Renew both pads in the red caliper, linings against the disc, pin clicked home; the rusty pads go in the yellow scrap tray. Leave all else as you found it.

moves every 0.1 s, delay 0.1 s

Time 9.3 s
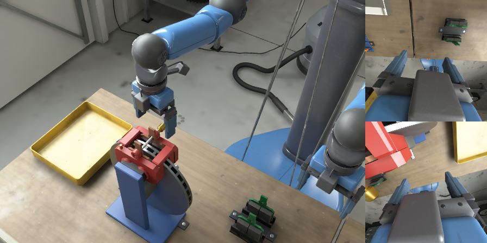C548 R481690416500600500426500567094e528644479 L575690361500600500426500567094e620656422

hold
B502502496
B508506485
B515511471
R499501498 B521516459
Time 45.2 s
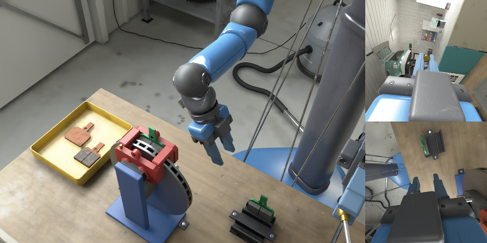C548 R526696394536592486442510419038e543651472 L555626316441500420500600500014e624664425

R512501492501482504500
R511501492500482504500
R511502493500482503500
R510502493499482503500
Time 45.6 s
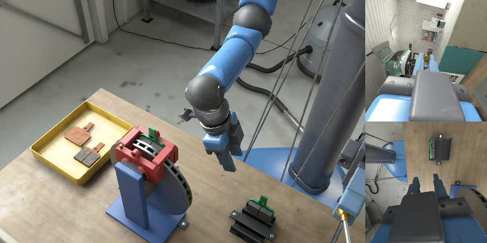C548 R531697390533594497466509406038e544647465 L555626316441500420500600500014e624664425

R510502492499482503500
R510501492499482503500
R510502493499482503500
R510502492499482503500
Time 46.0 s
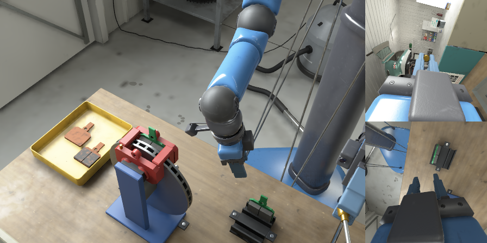C548 R535698387528596504493506400038e546644460 L555626316441500420500600500014e624664425

R510502492498482503500
R510502492498482503500
R509503493498482503500
R510503493498482503500
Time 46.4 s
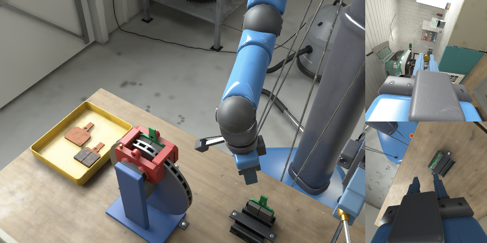C548 R539699384523597509518505402038e548642456 L555626316441500420500600500014e624664425

R509503493498482503500
R509503492498482502500
R509504492497482502500
R509504493497482502500
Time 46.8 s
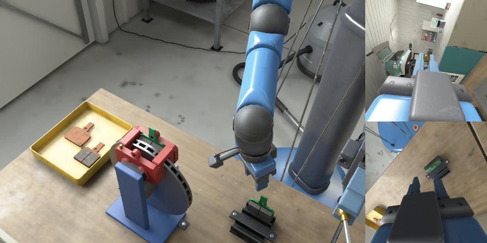C548 R543700380517598511544503410038e551639452 L555626316441500420500600500014e624664425

R508505493497482502500
R508505493497483502500
R507506494497483503500
R507508495496482502500
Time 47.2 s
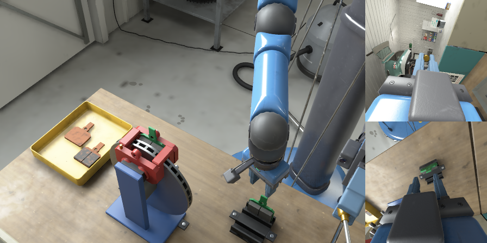C548 R547703377510599510567501426038e554637450 L555626316441500420500600500014e624664425

R504510496496484502500
R502511499497488502500
R501507500498493501500
R500503500
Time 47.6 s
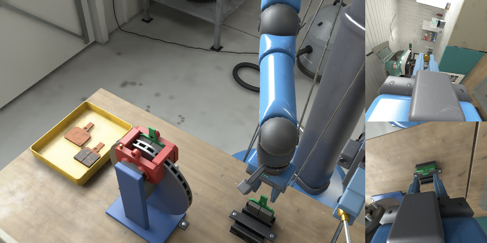C548 R548707376505600507581500442038e556638450 L555626316441500420500600500014e624664425

hold
hold
hold
hold
R500505501
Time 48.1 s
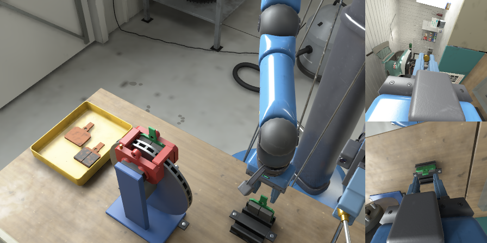C548 R548708376505600507582500443038e556638450 L555626316441500420500600500014e624664425

R501511502
R502516503
R502518503
R501516503500499501500
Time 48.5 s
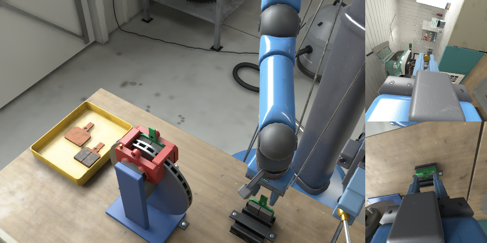C548 R549713377505600507582500443038e556638450 L555626316441500420500600500014e624664425

R501512502
R501506501500500500500
hold
hold
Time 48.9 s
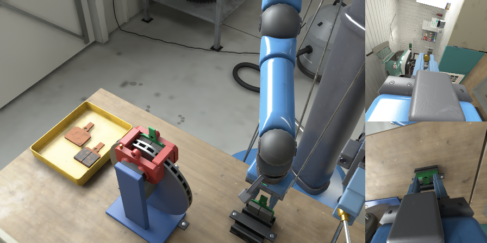C548 R549717377505600507582500443038e557637450 L555626316441500420500600500014e624664425

R500500501500500500463
hold
hold
hold
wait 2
